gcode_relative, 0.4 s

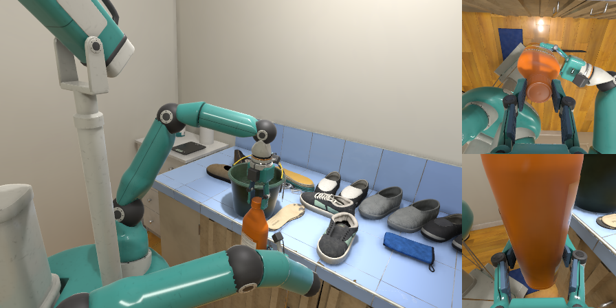R 482 149 81, -47 85 -22, 87 48 0, 60. L 481 153 271, 0 0 -100, 70 -72 0, 38. Camera 296 -619 744, 11 92 -37, 99 -10 5

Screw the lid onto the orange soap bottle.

T1 G91 G1 X0.0 Y0.0 Z0.0 A0.0 B0.0 C0.0 S49.9
T2 G91 G1 X-0.4 Y0.2 Z-0.2 A0.1 B0.4 C-13.1 S28.1
